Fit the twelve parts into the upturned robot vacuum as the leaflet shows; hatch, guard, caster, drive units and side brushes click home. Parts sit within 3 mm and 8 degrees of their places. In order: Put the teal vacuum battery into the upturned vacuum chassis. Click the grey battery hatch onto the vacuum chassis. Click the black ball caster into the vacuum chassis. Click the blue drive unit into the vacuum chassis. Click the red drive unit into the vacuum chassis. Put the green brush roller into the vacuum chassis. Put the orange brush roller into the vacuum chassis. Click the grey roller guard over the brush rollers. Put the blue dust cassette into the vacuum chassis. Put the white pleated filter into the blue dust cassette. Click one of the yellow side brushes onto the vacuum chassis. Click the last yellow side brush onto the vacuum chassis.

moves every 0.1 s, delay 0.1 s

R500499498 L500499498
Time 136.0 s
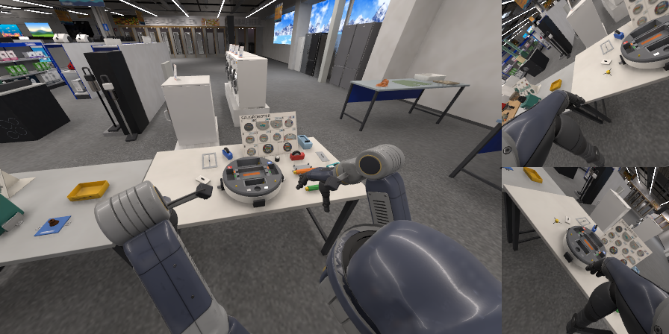C536 R550602347500600500449500586096t515488623i521606624m504606625r487607622l472604602e589612287 L447597316500600500551500414096t515512623i521394624m504394625r487393622l472396602e497599254 E469537

E510505
E535516
R499499499 L499500499 E567531
E592543
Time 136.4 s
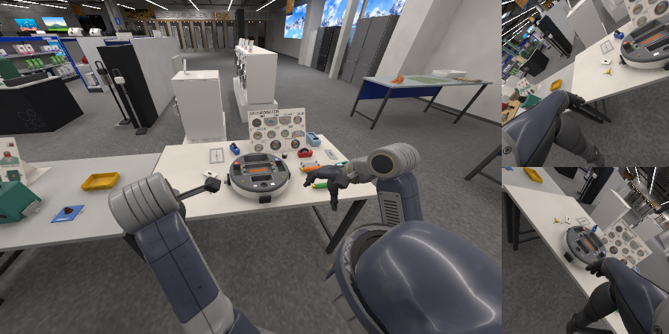C539 R559602343500600500456500590096t515488623i521606624m504606625r487607622l472604602e593611280 L454596320500600500544500410096t515512623i521394624m504394625r487393622l472396602e499598254 E473539

E600547
E587541
E558527
hold
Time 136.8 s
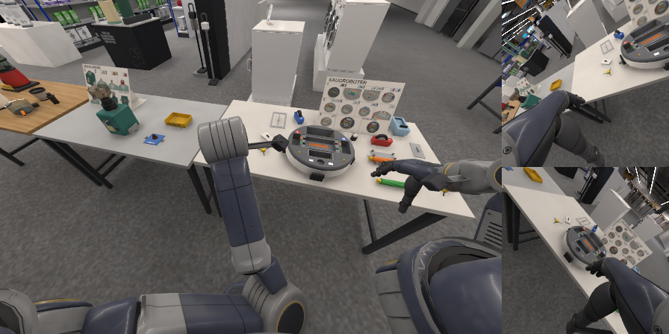C549 R598598313500600500495500600096t515488623i521606624m504606625r487607622l472604602e605608241 L492593332500600500505500400096t515512623i521394624m504394625r487393622l472396602e508595254 E496550

hold
hold
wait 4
Lr500501500
Li501500500m501500500r500518501l500505503
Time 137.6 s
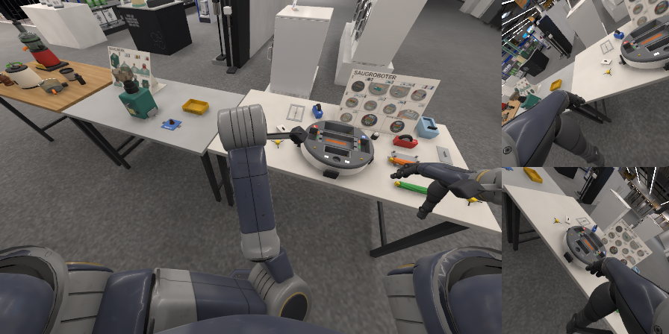C551 R603598306500600500501500600096t515488623i521606624m504606625r487607622l472604602e605607234 L499593333500600500499500400096t515512623i521394624m504394625r487393622l472396602e510594254 E500552

Li502500500r501548490l503533506
Lm502500500r502563461l507560489
Li502500500r502546449l507559460
Lr502519456l502531454
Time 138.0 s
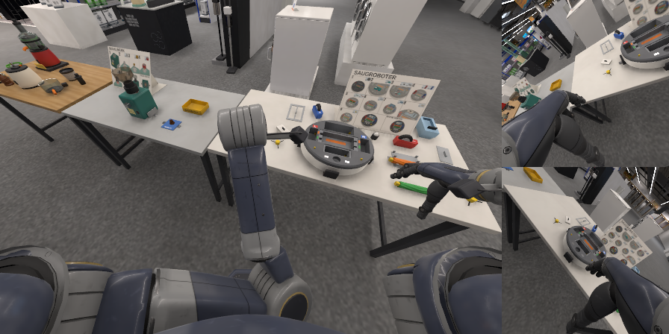C551 R603598306500600500501500600096t515488623i521606624m504606625r487607622l472604602e605607234 L499593333500600500499500400096t515512623i523394624m506394625r489452599l477443602e510594254 E500552

Lr501502479l501506468
Ll501499491
Lr500500498l501500496
Rr500499500 Lr500500499
Ri501500500m501500500r500482501l500495503
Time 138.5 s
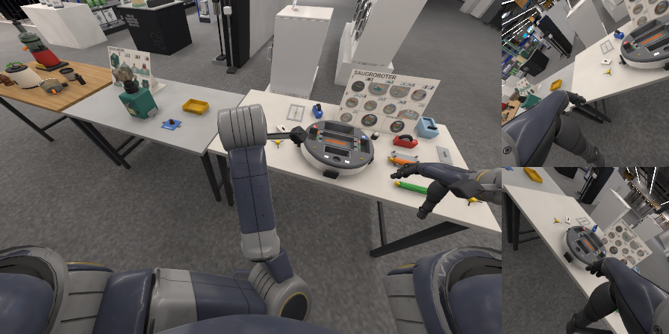C551 R603598306500600500501500600096t515488623i521606624m504606625r487607622l472604602e605607234 L499593333500600500499500400096t515512623i524395624m506394625r490460567l479461561e510594254 E500552

Ri502500500r501452490l503467506
Rm502500500r502437461l507440489
Rr502455449l507442460
Ri501500500r502481459l502469454
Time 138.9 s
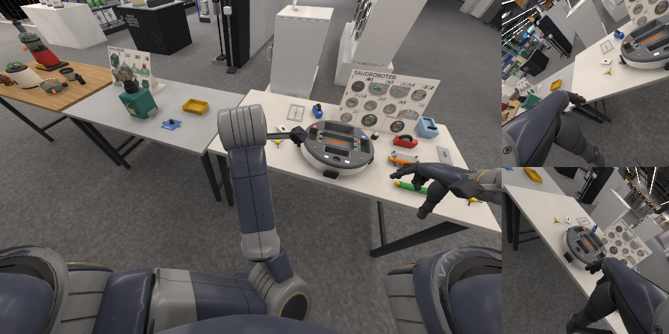C551 R603598306500600500501500600096t515488623i523605624m505606625r489548599l477557602e605607234 L499593333500600500499500400096t515512623i524395624m506394625r490460566l479461560e510594254 E500552

Rr501497482l501494468
Rr500499496l501500491
Rr500500495l501500496
L499499499
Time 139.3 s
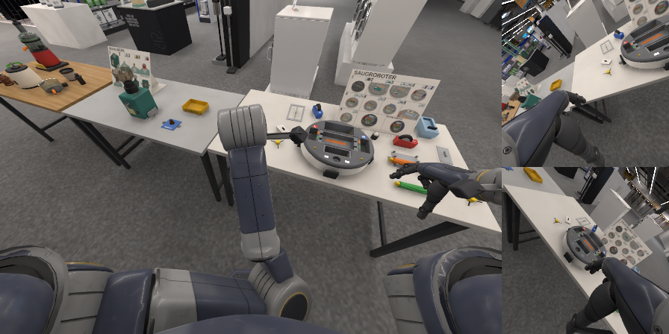C551 R603598306500600500501500600096t515488623i524605624m506606625r490540570l479539562e605607234 L499593333500600500499500400096t515512623i524395624m506394625r490460566l479461560e510594254 E500552

Rl500500498 L498497501501499499500
Rl500500499 L496495504502499498500e498502507
L495493506503499498500e497503509
L494490508505498497500e496503511
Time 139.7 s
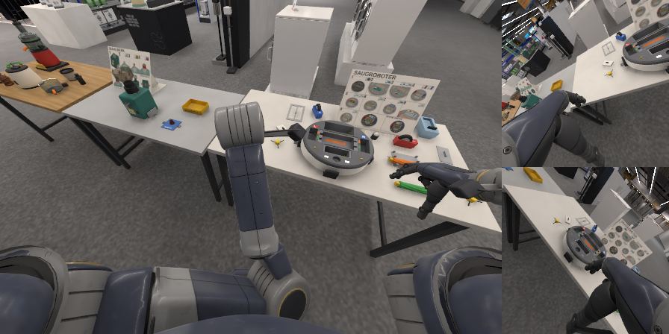C551 R603598306500600500501500600096t515488623i524605624m506606625r490540566l479539560e605607234 L498591335501600502500502400096t515512623i524395624m506394625r490460566l479461560e509595255 E500552

L492487511506497496500e496503514
L490485513506497496500e495503517
L488483514507496496500e493503520
L487481515508496496500e491505522
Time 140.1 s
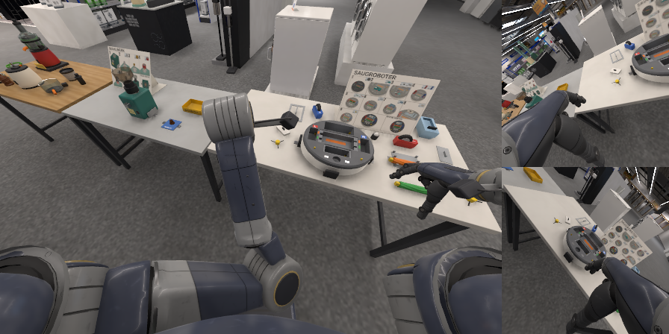C551 R603598306500600500501500600096t515488623i524605624m506606625r490540566l479539559e605607234 L496586340506599509504509400096t515512623i524395624m506394625r490460566l479461560e508596262 E500552

L486479516509496495500e488506524
L484477516510496495500e486506526
L483476515511497496500e484506526
L482475515512497496500e480507527
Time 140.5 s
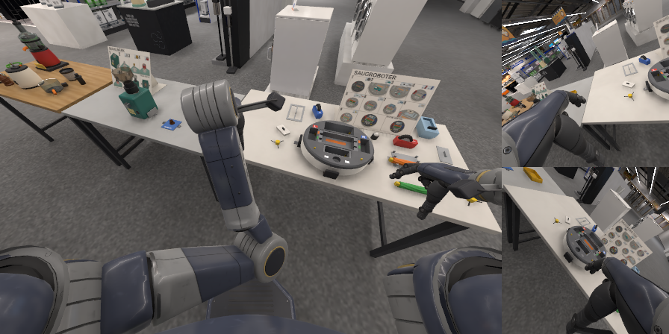C551 R603598306500600500501500600096t515488623i524605624m506606625r490540566l479539559e605607234 L489576349512596525512524404096t515512623i524395624m506394625r490460566l479461560e503597272 E500552

L481475514512497497500e477507528
L481476512511498498500e474507529
L481476511511498498500e471506528
L481478510511499498500e467506526
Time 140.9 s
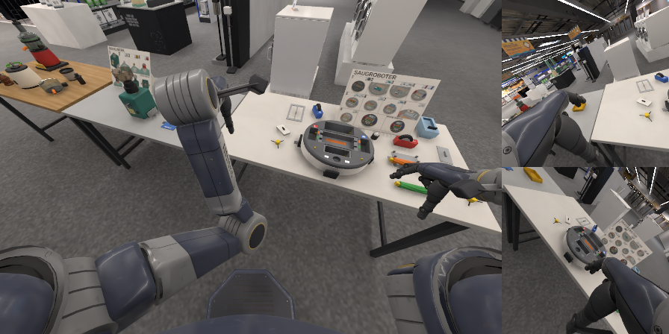C551 R603598306500600500501500600096t515488623i524605624m506606625r490540566l479539559e605607234 L482565356514590542517539410096t515512623i524395624m506394625r490460566l479461560e493600285 E500552

L481480507510500500500e464507525
L482484505509500501500e462507522
L483487504508501501500e459507519
L485491503507502502500e456507516
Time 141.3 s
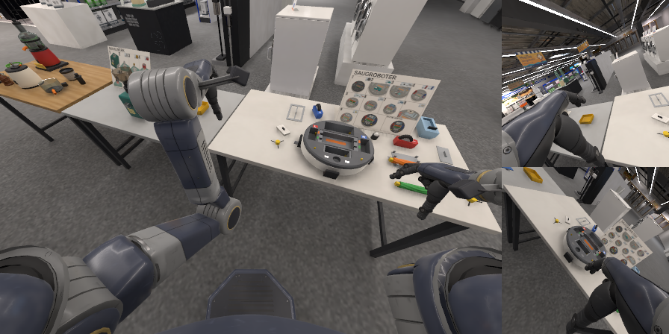C551 R603598306500600500501500600096t515488623i524605624m506606625r490540566l479539559e605607234 L474557360514583554517552416096t515512623i524395624m506394625r490460566l479461560e478603296 E500552

L486496502505502503500e455506513
L486500501503503505500e454505510
L486502501502505506500e453503507
L487505501500506507500e453501505
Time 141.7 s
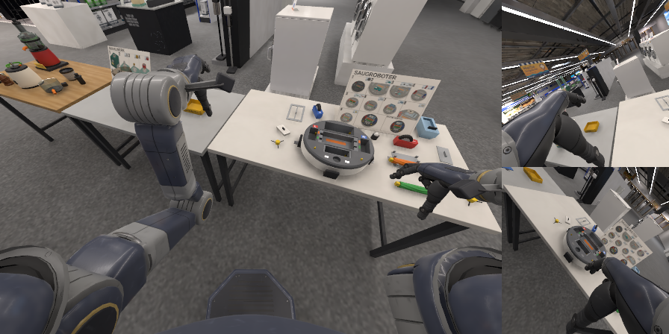C551 R603598306500600500501500600096t515488623i524605624m506606625r490540566l479539559e605607234 L469555361511580559510558419096t515512623i524395624m506394625r490460566l479461560e458605303 E500552

L487507502499507509500e453499502
L486508502498508511500e453496500
L484510501497508511500e453495497
L483513501496509511500e453494493
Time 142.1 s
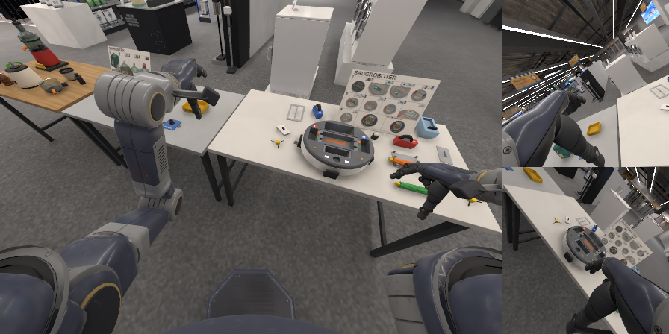C551 R603598306500600500501500600096t515488623i524605624m506606625r490540566l479539559e605607234 L463559363505582557492557418096t515512623i524395624m506394625r490460566l479461560e437605304 E500552

L481515500495509511500e454493490
L479517497493509511500e456492487
L478520495492508510500e458491483
L477522493491507508500e460492480
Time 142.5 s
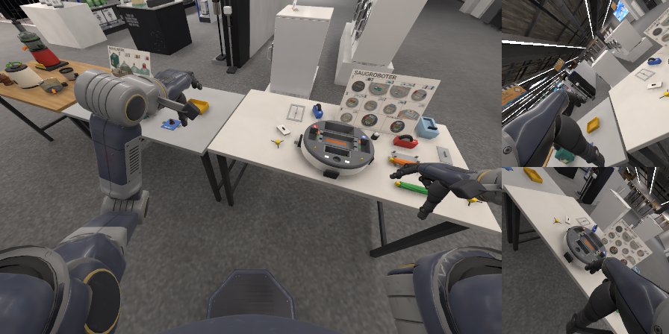C551 R603598306500600500501500600096t515488623i524605624m506606625r490540566l479539559e605607234 L456565363498587550474548416096t515512623i524395624m506394625r490460566l479461560e417602300 E500552

L476524490490507506500e462492477
L476525488489506505500e465492476
L476524487489505504500e469492475
L477524485489504502500e472492473
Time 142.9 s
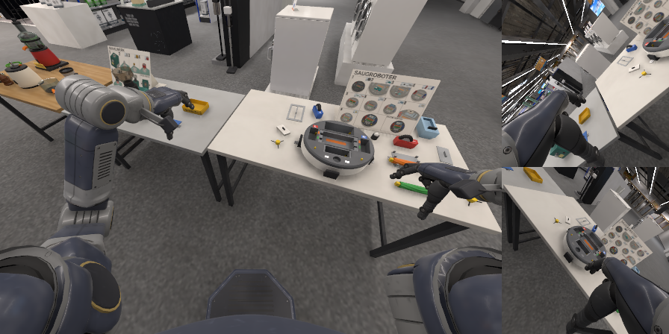C551 R603597306500600500501500600096t515488623i524605624m506606625r490540566l479539559e605607234 L444578358492593535460529413096t515512623i524395624m506394625r490460566l479461560e400598290 E500552

L478522484489504501500e475493473
L479521482490503500500e478493473
L480520482490502499500e481493473
L482518482491502498500e485493475
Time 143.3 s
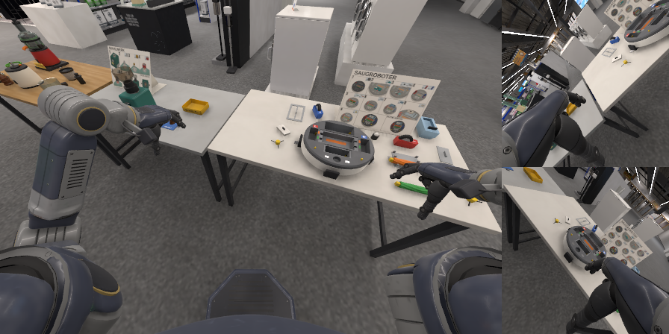C551 R603597306500600500501500600096t515488623i524605624m506606625r490540566l479539559e605607234 L434588350492598521455515412096t515512623i524395624m506394625r490460566l479461560e388595278 E500552

L484516483491501498500e487494477
L486514483492501497500e489494479
L488511484493501497500e491495480
L490509486494500497500e493496483
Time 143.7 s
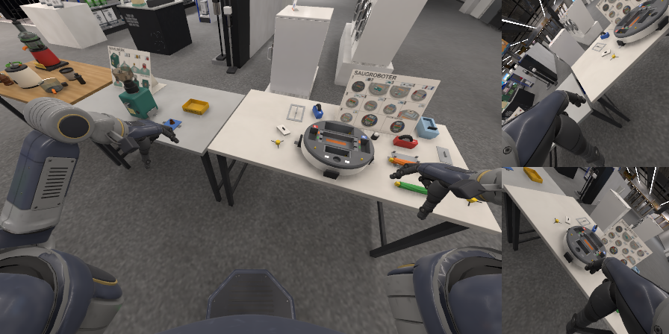C551 R603598306500600500501500600096t515488623i524605624m506606625r490540566l479539559e605607234 L428595343496600508454505412096t515512623i524395624m506394625r490460566l479461560e382593267 E500552

L492508488495500498500e494496486
L493506490496500498500e496497489
L495504493e497498491
L497503495498500499500e498499495
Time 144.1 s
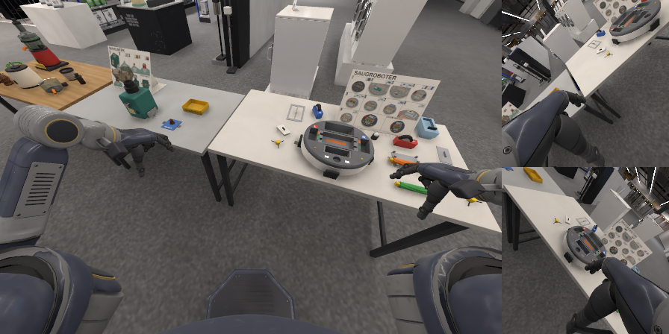C551 R604598306500600500501500600096t515488623i524605624m506606625r490540566l479539559e605607234 L425599338499600501454501411096t515512623i524395624m506394625r490460566l479461560e380591261 E500552

Le499499499
L500499498
hold
hold
hold
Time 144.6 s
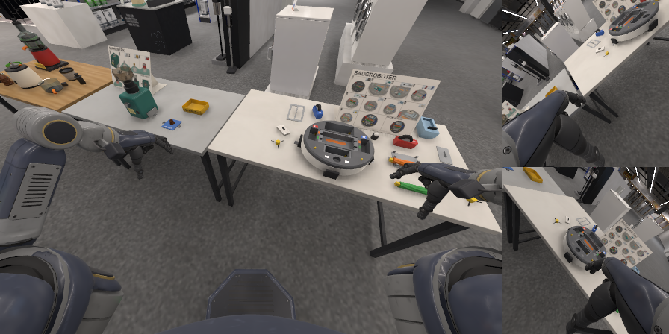C551 R603598306500600500501500600096t515488623i524605624m506606625r490540566l479539559e605607234 L424599337500600500454500411096t515512623i524395624m506394625r490460566l479461560e379591259 E500552

L500500499
hold
L500500498
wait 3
B502499499
B506496495
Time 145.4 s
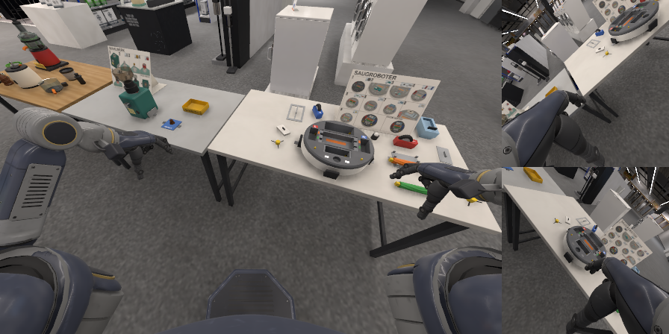C551 R603598306500600500501500600096t515488623i524605624m506606625r490540566l479539559e605607234 L424599337500600500454500411096t515512623i524395624m506394625r490460566l479461560e379591259 E500552

B512493491
B517490487
B523486484
B528483480
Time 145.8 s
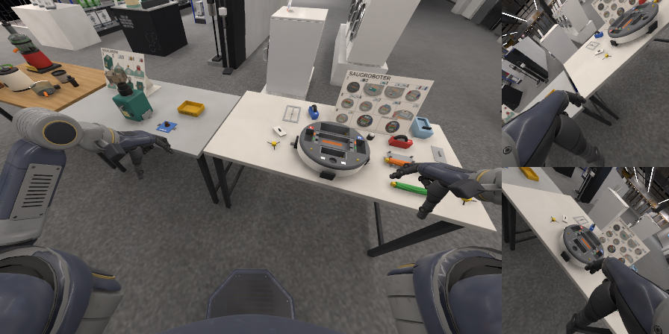C551 R604597307500600500501500600096t515488623i524605624m506606625r490540566l479539559e606607235 L424599337500600500454500411096t515512623i524395624m506394625r490460566l479461560e380591260 E500552

B532480477
B535477473
B540475470
B544473467
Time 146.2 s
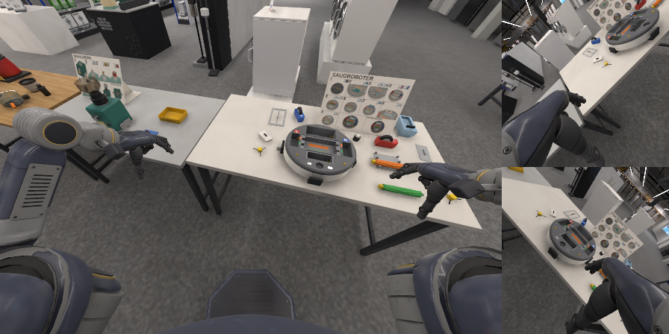C551 R604597306500600500501500600096t515488623i524605624m506606625r490540566l479539559e606607235 L424600337500600500454500411096t515512623i524395624m506394625r490460566l479461560e380591259 E500552

B547470465
B550467463
B553466461
B556464458
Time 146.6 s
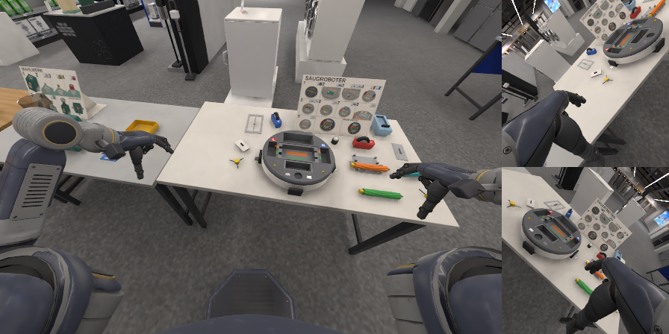C551 R604597306500600500501500600096t515488623i524605624m506606625r490540566l479539559e606607235 L424600337500600500454500411096t515512623i524395624m506394625r490460566l479461560e380591259 E500552

B557463457
B559462456
B560461455
B560461455
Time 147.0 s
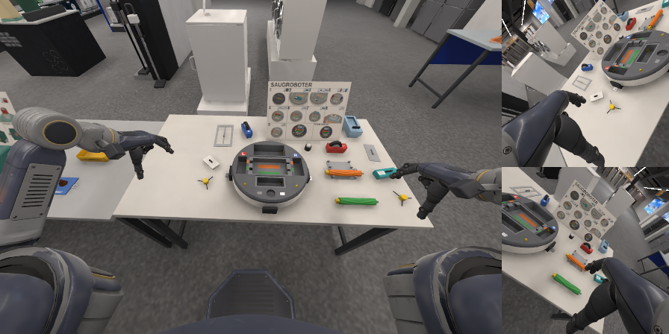C551 R604598306500600500501500600096t515488623i524605624m506606625r490540566l479539559e606607234 L424600337500600500454500411096t515512623i524395624m506394625r490460566l479461560e380591259 E500552

B560461455
B560461455
B559462456
B558463457
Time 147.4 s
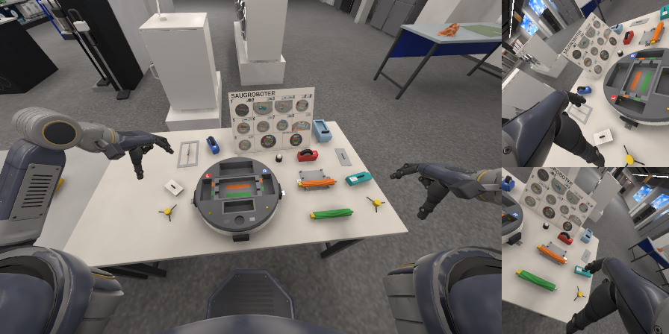C551 R604598306500600500501500600096t515488623i524605624m506606625r490540566l479539559e606607234 L424599337500600500454500411096t515512623i524395624m506394625r490460566l479461560e379591259 E500552

B556463458
B554465459
B551467461
B549469463
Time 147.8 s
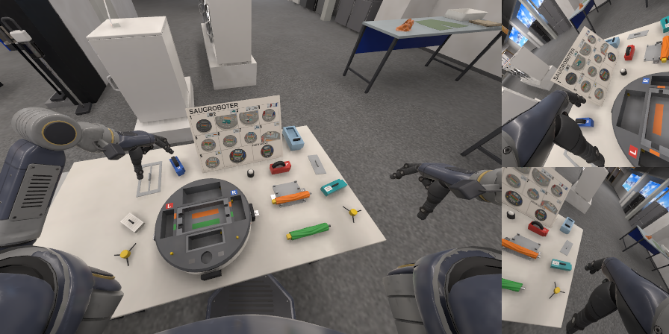C551 R603598306500600500501500600096t515488623i524605624m506606625r490540566l479539559e605607234 L424599337500600499454499411096t515512623i524395624m506394625r490460566l479461560e379591258 E500552

B546471466
B542474469
B537476472
L499499498 B533479475
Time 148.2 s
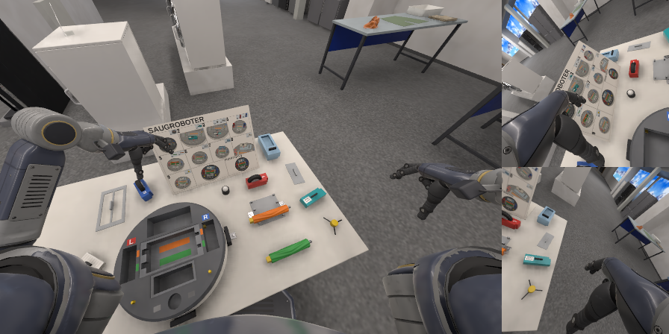C551 R603598306500600500501500600096t515488623i524605624m506606625r490540566l479539559e605607233 L424599336500600499454499411096t515512623i524395624m506394625r490460566l479461560e379591258 E500552

B529482479
B525485482
B520488486
B514491489
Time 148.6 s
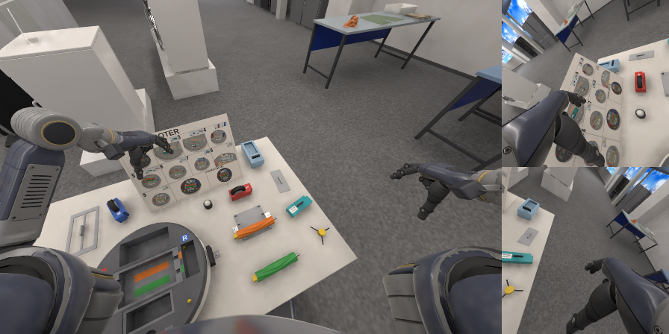C551 R603598306500600500501500600096t515488623i524605624m506606625r490540566l479539559e605607234 L424599337500600500454499411096t515512623i524395624m506394625r490460566l479461560e379591258 E500552

B509495493
hold
hold
hold
